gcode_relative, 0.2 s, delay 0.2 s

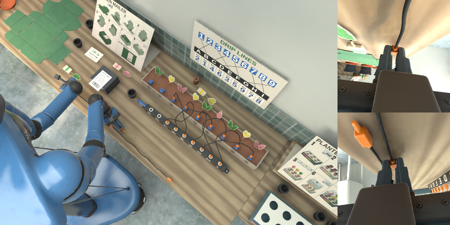R 375 0 28, 0 -59 -81, 100 -2 1, 11. L 366 431 27, 1 70 -72, -100 1 0, 11. Base. Camera 184 -508 1510, 27 23 -94, 64 -77 0

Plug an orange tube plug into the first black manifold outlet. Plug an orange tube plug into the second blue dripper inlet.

T1 G91 G1 X6.8 Y-15.5 Z33.0 A6.4 B-3.0 C-3.7 S0.0
T2 G91 G1 X25.8 Y-14.8 Z32.8 A-7.8 B-2.6 C4.3 S0.0
